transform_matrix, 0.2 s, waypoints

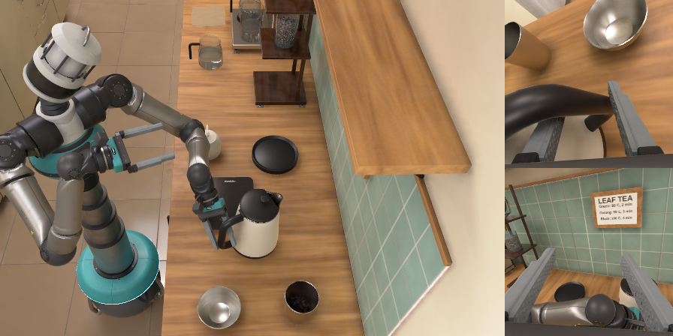R 358 103 490, 37 93 -7, 90 -37 -24, 80. L 542 135 140, 66 -21 -72, -64 -66 -40, 46. Camera 1018 -351 1386, -39 48 -79, 74 67 4
right matrix: 0.246 0.898 0.365 0.358 -0.023 -0.371 0.928 0.103 0.969 -0.236 -0.071 0.490; gripper: 0.080
left matrix: 0.386 -0.640 0.664 0.542 -0.723 -0.657 -0.213 0.135 0.572 -0.398 -0.717 0.140; gripper: 0.046

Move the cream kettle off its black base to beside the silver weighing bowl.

right matrix: 0.245 0.898 0.365 0.357 -0.023 -0.371 0.929 0.102 0.969 -0.236 -0.070 0.490
left matrix: 0.271 -0.717 0.642 0.555 -0.792 -0.545 -0.274 0.072 0.547 -0.434 -0.716 0.114; gripper: 0.042
